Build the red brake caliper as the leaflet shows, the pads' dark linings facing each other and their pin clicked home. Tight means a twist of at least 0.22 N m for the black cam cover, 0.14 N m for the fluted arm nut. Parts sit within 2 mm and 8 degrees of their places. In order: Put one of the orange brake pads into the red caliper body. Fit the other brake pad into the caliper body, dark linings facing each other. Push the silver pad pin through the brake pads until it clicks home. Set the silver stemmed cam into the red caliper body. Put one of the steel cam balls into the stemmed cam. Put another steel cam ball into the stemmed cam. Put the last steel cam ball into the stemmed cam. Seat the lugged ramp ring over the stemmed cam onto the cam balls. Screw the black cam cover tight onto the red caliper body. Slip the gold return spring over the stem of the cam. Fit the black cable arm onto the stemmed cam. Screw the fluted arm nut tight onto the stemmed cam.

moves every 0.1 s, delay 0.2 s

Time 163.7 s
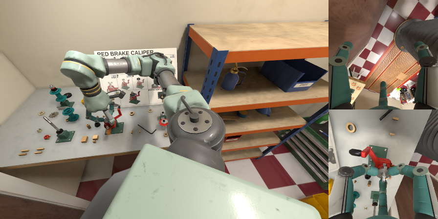C546 R441603332502600497478498402024t500480631i518510631m482509632e498561368 L399565173500600500537500593142t500582647i571459647m429459647e436509110 E432546

hold
hold
hold
Rt500504498i495495497m502499499
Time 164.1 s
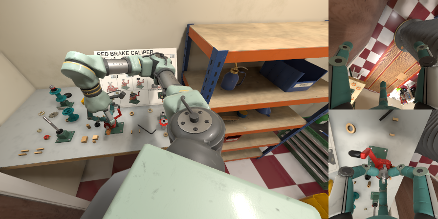C546 R441603332503600497478498402019t500481631i516510630m489506628e498561368 L398565173500600500537500593142t500582647i571459647m429459647e436509110 E432546

R499501498t500501499i498498499m501500500
Rt500499500i501500500m499500500
Rt500498500i502501500m498501500
Rt500496500i503502500m497502500
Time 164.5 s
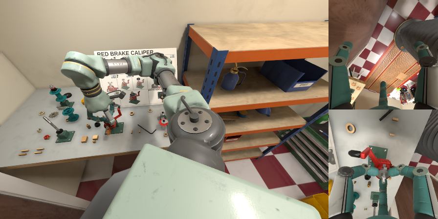C546 R441603332503600497478498402020t500480631i517510630m489506628e498561368 L398565173500600500537500593142t500582647i571459647m429459647e436509110 E432546

Rt500495501i504503501m496503501
Rt500495502i505503502m493504503
Rt500495502i503502501m493504503
Ri501500501m494504503
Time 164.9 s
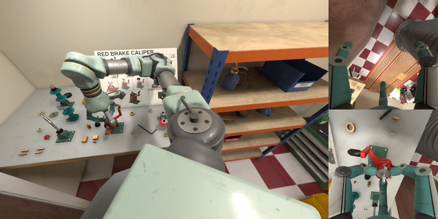C546 R441604332503600498478498402027t500476631i520512631m485508628e498561368 L399565173500600500537500593142t500582647i571459647m429459647e436509110 E432546

Rt500499500
Rt500501500i500500501m497502502
hold
hold
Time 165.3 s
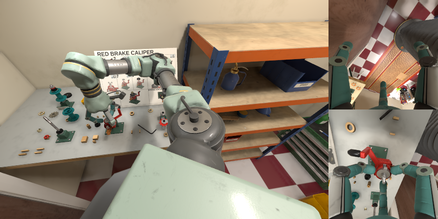C546 R441604332502600497478498402037t500473632i523513632m478513632e498561368 L399565173500600500537500593142t500582647i571459647m429459647e436509110 E432546

hold
R501498498501500502500
R501497498503500503500
hold
R501497498
hold
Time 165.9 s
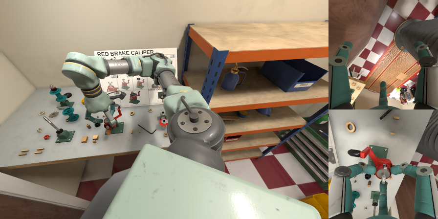C546 R441604332501600499478499402037t500474632i523513633m477513633e498561368 L399565173500600500537500593142t500582647i571459647m429459647e436509110 E432546

hold
hold
Rt500505500i497498500m504498500
Ri496497500m504497500
Rt500505500i496497500m504497500
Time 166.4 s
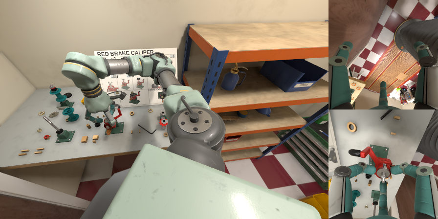C546 R441603332500600500478500402035t500475632i522513633m478513633e498561368 L399565173500600500537500593142t500582647i571459647m429459647e436509110 E432546

Rt500503500i496497500m504497500
Rt500503500i496498500m504498500
Rt500498500i499500500m501500500
Rt500500499i497499498m502499498
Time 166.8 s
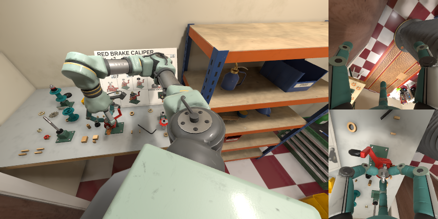C546 R441603332500600500478500402024t500480633i518510633m483509633e498561368 L399565173500600500537500593142t500582647i571459647m429459647e436509110 E432546

Ri498499498
Rt500502499i496498498m503499499
Rt500502499m502499499
Ri497498499m501499500
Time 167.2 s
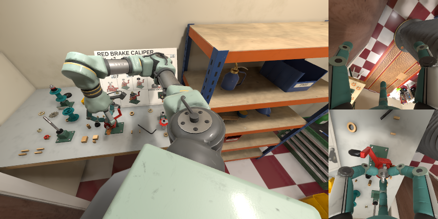C546 R441603332500600500478500402023t500479632i517510632m485509631e498561368 L399565173500600500537500593142t500582647i571459647m429459647e436509110 E432546

hold
hold
Rt500501500
R500500498500498500500m501500500
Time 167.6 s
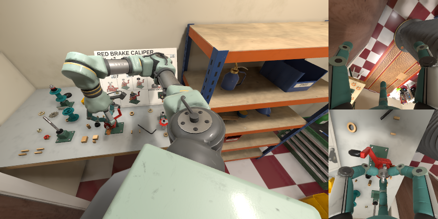C546 R441603332500600500478500402022t500480632i517510632m486508631e498561368 L399565173500600500537500593142t500582647i571459647m429459647e436509110 E432546

R500500498500496500500t500502500i496497498
R500500498500493500500t500503499m502499499
R500500499500492500500
R500500499500495500500
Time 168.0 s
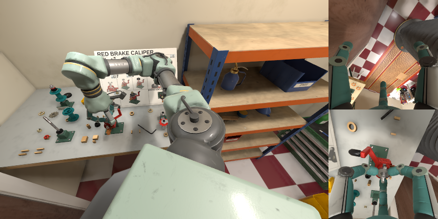C546 R441603332500600500481500402021t500479633i516510632m487508631e498561368 L399565173500600500537500593142t500582647i571459647m429459647e436509110 E432546

R500500498500503500500
R500500498500511500500
R500500498500515500500
R500500498500514500500
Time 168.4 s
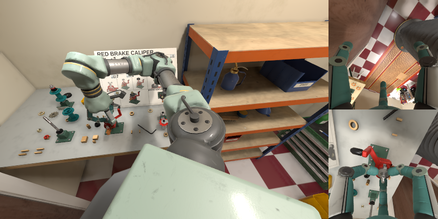C546 R441603332500600500482500402020t500480633i516510632m488507630e498561368 L399565173500600500537500593142t500582647i571459647m429459647e436509110 E432546

hold
R500500498501502500500
R500500498501494500500
R500500498500491500500
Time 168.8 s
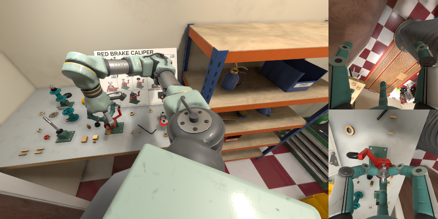C546 R441603332500600500471500404020t500480632i517509632m488507630e498561368 L399565173500600500537500593142t500582647i571459647m429459647e436509110 E432546

R500500498500492500500
hold
hold
hold
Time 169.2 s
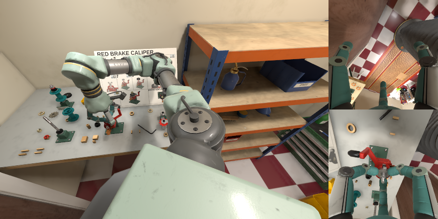C546 R441603332500600500478500402020t500480632i516510632m488507630e498561368 L398565173500600500537500593142t500582647i571459647m429459647e436509110 E432546

hold
hold
hold
hold
hold
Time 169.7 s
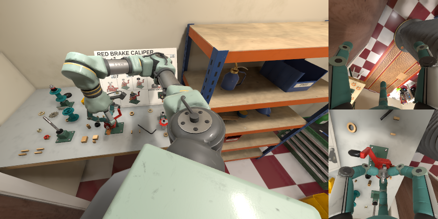C546 R441603332500600500479500402020t500480632i516510632m488507630e498561368 L399565173500600500537500593142t500582647i571459647m429459647e436509110 E432546

Rt500501499i499499499
Rt500499500i501500500m499500500
Rt500498500i502501500m498501500
Rt500496500i503502500m497502500
Rt500495500i504503500m496503500
Rt500496500i505503500m492505501
Rm493504502
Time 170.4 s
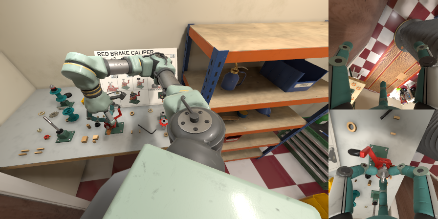C546 R441603332500600500479500402027t500476632i519512632m485509630e498561368 L399565173500600500537500593142t500582647i571459647m429459647e436509110 E432546

hold
Rm497502501
Rm498501501
hold
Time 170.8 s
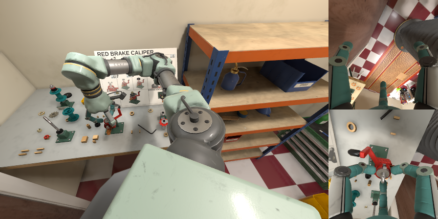C546 R441603332500600500479500402036t500474632i523514632m478513632e498561368 L399565173500600500537500593142t500582647i571459647m429459647e436509110 E432546

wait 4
Rt500505500i496497500m504497500
hold
Rt500505500i496498500m504497500
Rt500503500i496498500m505498500
Rt500502500i496498500m501500500
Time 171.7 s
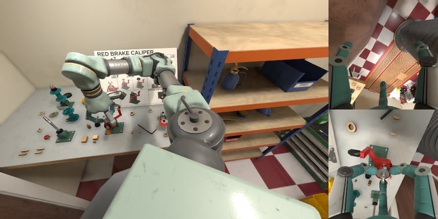C546 R441603332500600500479500402029t500478632i520511632m480511633e498561368 L399565173500600500537500593142t500582647i571459647m429459647e436509110 E432546

Rt500499499i499499499m502499498
Rt500501498i498499498m504498497
Rt500500499m503499498
R500499499t500501500m503499500
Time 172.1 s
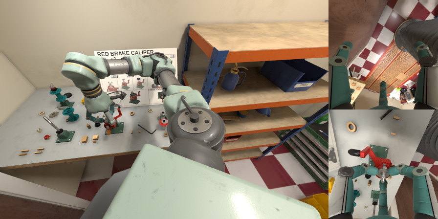C546 R441603332500600500479500402025t500479632i517510632m483510632e498561368 L399565173500600500537500593142t500582647i571459647m429459647e436509110 E432546

hold
Ri498499500m501499500
Rt500502500
Rm501499500
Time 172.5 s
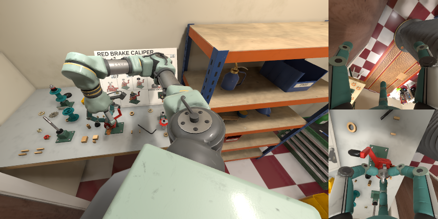C546 R441603332500600500479500402023t500479632i517510631m485509631e498561368 L399565173500600500537500593142t500582647i571459647m429459647e436509110 E432546

Ri497498499
hold
R500499498500498500500
R500500498500495500500
R500500498500492500500
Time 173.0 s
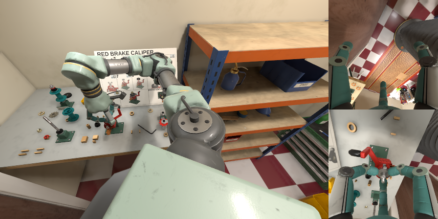C546 R441603332500600500479500402021t500480633i517510632m486508631e498561368 L399565173500600500537500593142t500582647i571459647m429459647e436509110 E432546

R500500498500492500500t500503498i496497498m502499499
R500499498500499501500
R500499498500507501500
R500499498500514500500
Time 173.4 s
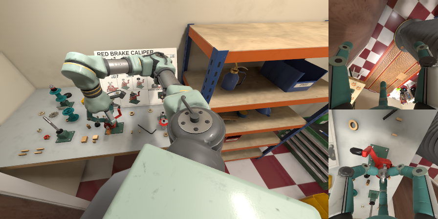C546 R441603332500600500486500401020t500480632i516510632m487507631e498560368 L399565173500600500537500593142t500582647i571459647m429459647e436509110 E432546

R500500498500516500500
R500500498500512500500
hold
R500500498501498500500
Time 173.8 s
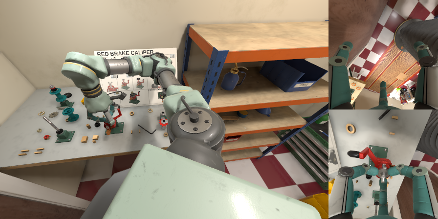C546 R441603332500600500473500404020t500480632i517509632m488507631e498561368 L399565173500600500537500593142t500582647i571459647m429459647e436509110 E432546

R500500498501491500500
R500500498500490500500
R500500498500493500500
hold
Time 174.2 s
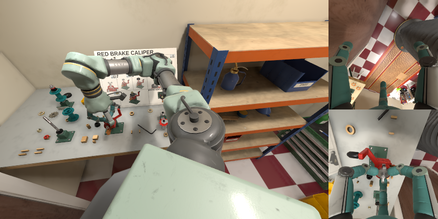C546 R441603332500600500476500403020t500480632i516510632m488507631e498561368 L398565173500600500537500593142t500582647i571459647m429459647e436509110 E432546

hold
hold
hold
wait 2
Rt500503499i497498499
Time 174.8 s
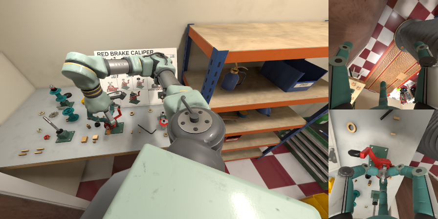C546 R441603332500600500479500402020t500480632i516510632m488507631e498561368 L399565173500600500537500593142t500582647i571459647m429459647e436509110 E432546

Rt500501500i499499500
Rt500499500i501500500m499500500
Rt500498500i502501500m498501500
Rt500496500i503502500m497502500
Rt500495500i504503500m496503500
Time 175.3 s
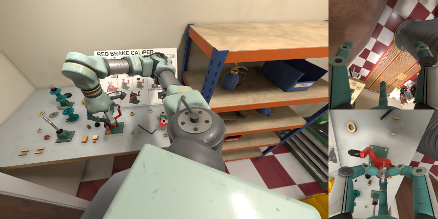C546 R441603332500600500479500402021t500479632i517510632m487507630e498561368 L399565173500600500537500593142t500582647i571459647m429459647e436509110 E432546

R501499499t500496500i505503500m492505501
Rm493504502
Rm494503502
hold
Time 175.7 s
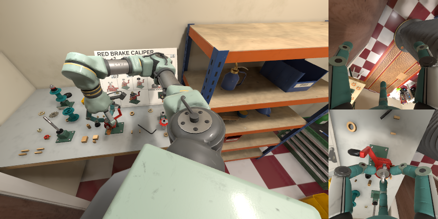C546 R441603332500600500479500402033t500474632i521513632m482511631e498561368 L399565173500600500537500593142t500582647i571459647m429459647e436509110 E432546

hold
hold
R501498501
R502498504
R503498505
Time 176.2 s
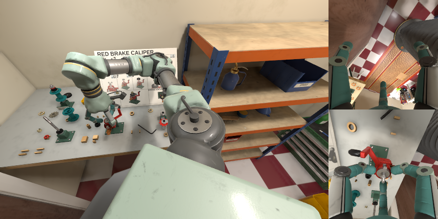C546 R441603332500600500479500402037t500473632i523514632m477513633e498561368 L399565173500600500537500593142t500582647i571459647m429459647e436509110 E432546

R503499505
R502499504
hold
R500499501
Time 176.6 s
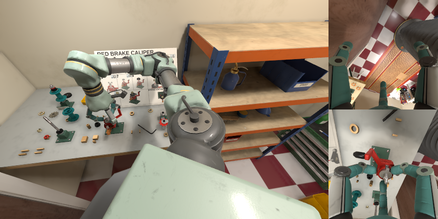C546 R442603334500600500479500402037t500473632i523514632m477513633e500560368 L399565173500600500537500593142t500582647i571459647m429459647e436509110 E432546

R500499500
R500499500
R500499500
hold
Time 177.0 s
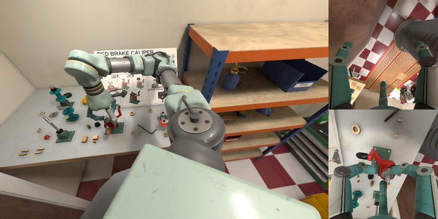C546 R441603335500600500479500402037t500473632i523514632m477513633e500560368 L399565173500600500537500593142t500582647i571459647m429459647e436509110 E432546

hold
R501499499
hold
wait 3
R501487498
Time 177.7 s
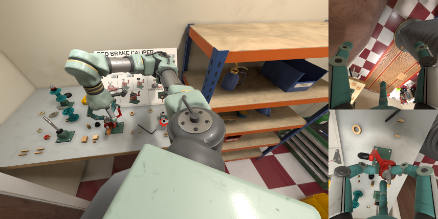C546 R441603335500600500479500402037t500473632i523514632m477513633e501560368 L399565173500600500537500593142t500582647i571459647m429459647e436509110 E432546

R502475500500501500500
R506463508500506500500
R511458519500512500500
R518460533500521500500
R524464543500528500500
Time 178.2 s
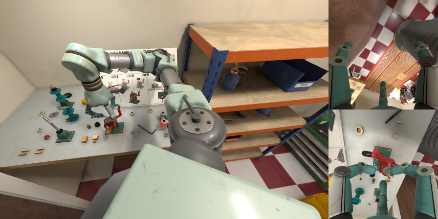C546 R442596337500600500476500403037t500473632i523514632m477513633e502555369 L399565173500600500537500593142t500582647i571459647m429459647e436509110 E432546

R527469550500533500500
R527473551500533500500e536484502
R525479547500529500500
R521485540500523500500
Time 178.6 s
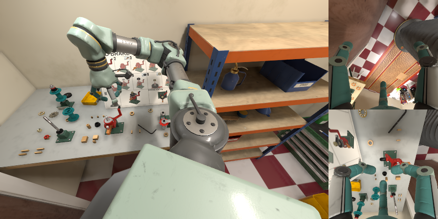C546 R449585350500600500449500414037t500473632i523514632m477513633e513549370 L399565173500600500537500593142t500582647i571459647m429459647e436509110 E432546

R515491526500515500500
hold
R504498504
hold
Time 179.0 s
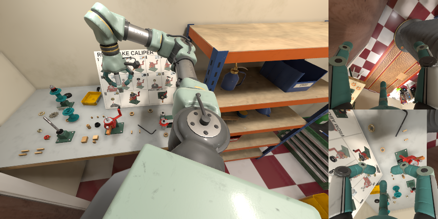C546 R455581362500600499431499428037t500473632i523514632m477513633e520547370 L398566173500600500537500593142t500582647i571459647m429459647e436509110 E432546

hold
hold
B503500504
B510500517
B521500536
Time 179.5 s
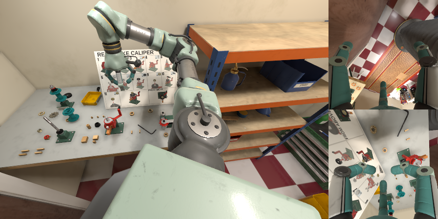C546 R456580363500600500429500430037t500473632i523514632m477513633e521547370 L398566173500600500537500593142t500582647i571459647m429459647e436509110 E432546

B531501553
B538502564
B540503569
B539502568
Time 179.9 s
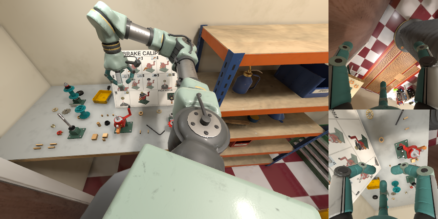C546 R454580364499600500429499430037t500473632i523514632m477513633e518547371 L397565173499600500537500593142t500582647i571459647m429459647e433509111 E432546

B535501560
B527500545
B516500527
hold
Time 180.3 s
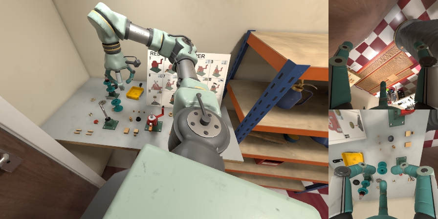C546 R455580365500600500429500430037t500473632i523514632m477513633e518547373 L398566175500600500537500593142t500582647i571459647m429459647e435507113 E432546

hold
hold
hold
hold
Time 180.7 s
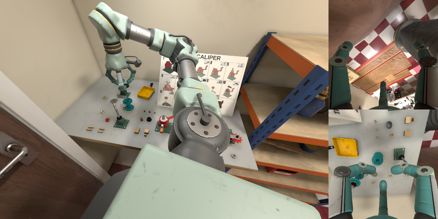C546 R455580365500600500429500430037t500473632i523514632m477513633e521547372 L398566175500600500537500593142t500582647i571459647m429459647e435508113 E432546

hold
hold
hold
hold
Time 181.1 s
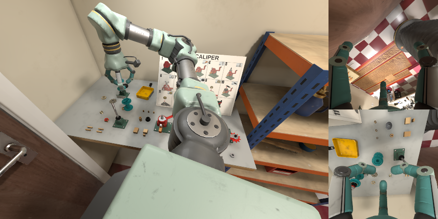C546 R454581365500600500429500430037t500473632i523514632m477513633e520547372 L397566175500600500537500593142t500582647i571459647m429459647e434507114 E432546

R512494508500505500500
R521492519500510500500
R533492531500517500500
R539494536500521500500
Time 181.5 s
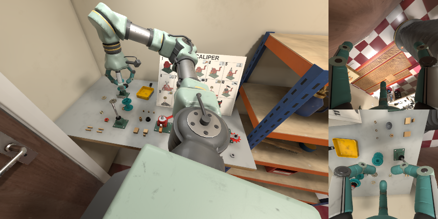C546 R455580366500600500428500431037t500473632i523514632m477513633e522547373 L398566175500600500537500593142t500582647i571459647m429459647e433507114 E432546

R539500535500521500500
R534504530501517500500
R523505519501511500500
hold
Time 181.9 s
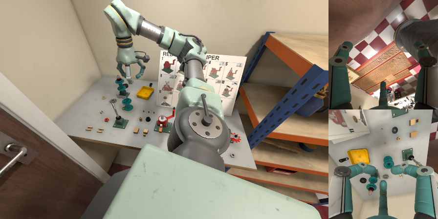C546 R467579377500600499415499448037t500473632i523514632m477513633e532548371 L397566175500600500537500593142t500582647i571459647m429459647e433507114 E432546

hold
hold
hold
L501499499
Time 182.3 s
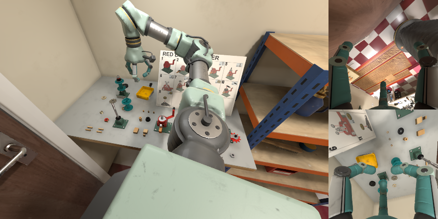C546 R471580381500600500411500454037t500473632i523514632m477513633e535548371 L397566175500600500537500593142t500582647i571459647m429459647e433507114 E432546

hold
hold
R501498500
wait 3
B501500501
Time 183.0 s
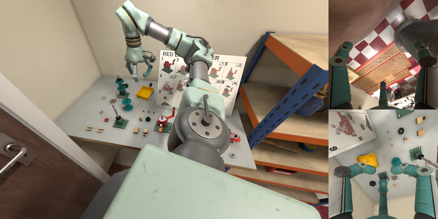C546 R471580381500600500411500454037t500473632i523514632m477513633e535548371 L397566175500600500537500593142t500582647i571459647m429459647e433507114 E432546

B506500510
R500498499 B515500526
B526501544
B534501558
B540502567
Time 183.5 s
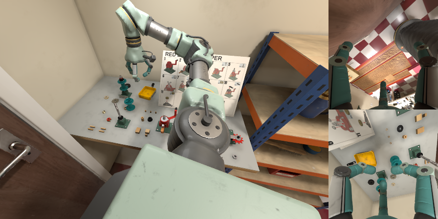C546 R470580381499600500411499454037t500473632i523514632m477513633e533548371 L397565175499600500537500593142t500582647i571459647m429459647e431507115 E432546

B541502569
B538502564
R503497497 B530501553
B521501537
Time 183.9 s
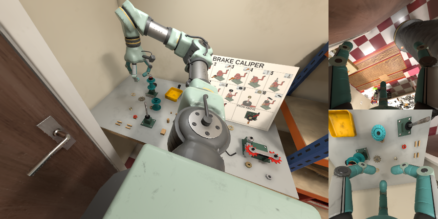C546 R470580381500600500411500454037t500473632i523514632m477513633e535548370 L397566175500600500537500593142t500582647i571459647m429459647e433507114 E432546

B510501518
hold
hold
hold
